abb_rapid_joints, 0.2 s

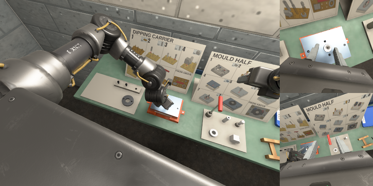R joints 121 29 -116 136 -71 -22 11, 511 -200 364, 57 3 -82, 6 -100 0, 60. L joints 78 13 -120 105 -43 -44 -35, 492 46 73, 43 -22 -87, -44 -90 0, 48. Torso joints 910. Base. Head 25 58. Camera 113 29 731, 48 22 -85, 42 -91 0
T_ROB_R: MoveAbsJ [121.2,28.7,-115.6,135.8,-70.5,-22.1,11.1], vmax, fine, tool0;
T_ROB_R: g_MoveTo 59.8;
T_ROB_L: MoveAbsJ [78.1,12.6,-120.2,104.6,-43.3,-44.2,-35.4], vmax, fine, tool0;
T_ROB_L: g_MoveTo 47.7;
Set_torso [909.8];
Set_base [0.0,0.0,0.0];
Set_head [24.8,58.3];

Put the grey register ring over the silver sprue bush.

T_ROB_R: MoveAbsJ [121.1,28.6,-115.6,135.8,-70.5,-22.2,11.2], vmax, fine, tool0;
T_ROB_L: MoveAbsJ [79.5,14.2,-120.0,108.9,-48.5,-46.6,-26.1], vmax, fine, tool0;
T_ROB_L: g_MoveTo 62.7;
Set_base [0.1,0.0,0.0];
Set_head [24.6,58.3];
